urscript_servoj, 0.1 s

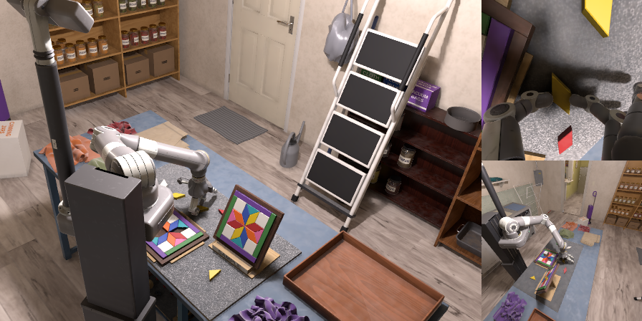R joints -54 103 -65 108 91 82 -85, 542 -19 28, 6 0 -100, 100 0 6, 27, tips 0 -27 158, 30 125 157, 0 23 160, -30 124 158. Torso joints 981. Base. Camera -960 -677 1435, 78 25 -57, 34 -94 6
servoj([-0.9391, 1.7912, -1.1336, 1.8787, 1.5825, 1.4298, -1.4823])
rq_move(210)
set_thumb([0.000, -0.027, 0.158])
set_index([0.030, 0.125, 0.157])
set_middle([0.000, 0.023, 0.160])
set_ring([-0.030, 0.124, 0.158])
set_torso([0.981])
set_base([0.000, 0.000, 0.0000])

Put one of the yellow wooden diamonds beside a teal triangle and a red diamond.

rq_move(214)
set_thumb([0.000, -0.027, 0.157])
set_index([0.030, 0.119, 0.162])
set_middle([0.000, 0.020, 0.159])
set_ring([-0.030, 0.120, 0.161])
set_base([0.000, 0.000, -0.0001])
